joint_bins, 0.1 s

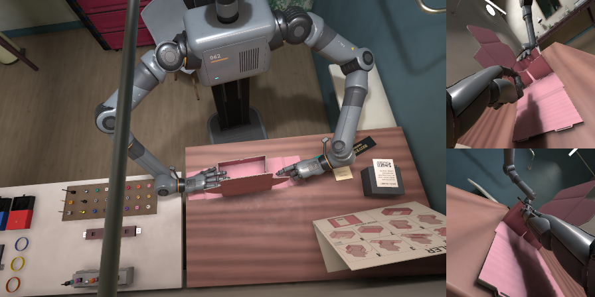R joints 48 72 -106 88 19 55 23, 440 -199 794, 12 58 -81, 6 81 59, 27, tips 58 103 74, 33 142 97, 6 152 102, -22 143 98. L joints 23 58 -38 98 122 -54 -77, 492 141 840, 3 -43 -90, -8 90 -44, 0, tips 35 -77 94, 30 -110 120, 6 -40 65, -13 -37 59. Torso joints 672. Base. Camera 692 -101 1858, -35 -2 -94, 22 97 -10

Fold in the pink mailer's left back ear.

128 128 128 129 128 127 128 33 128 128 128 129 129 127 128 128 128 128 128 128 133 129 129 130 128 132 138 0 128 128 128 128 128 128 128 128 128 128 128 128 128 128 128 128
